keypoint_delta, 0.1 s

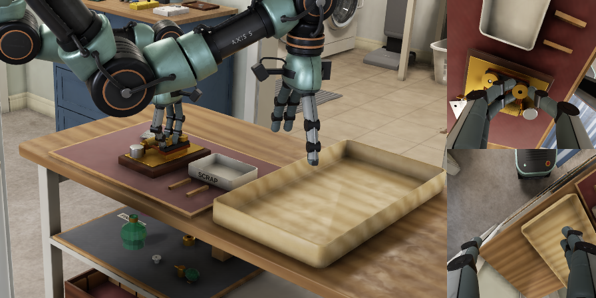R 139 436 1149, 0 100 0, -26 -1 96, 126, tips 0 -75 146, 12 74 147, -12 74 147. L -106 614 1582, 0 100 0, -42 0 -91, 16, tips 0 17 145, 12 -17 147, -12 -16 147. Base. Camera 693, 1 37 93, 100 -4 0

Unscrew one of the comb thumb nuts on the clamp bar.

R500500499 L502500499516499510483499487t500488495i500510496m500511496 B500500500
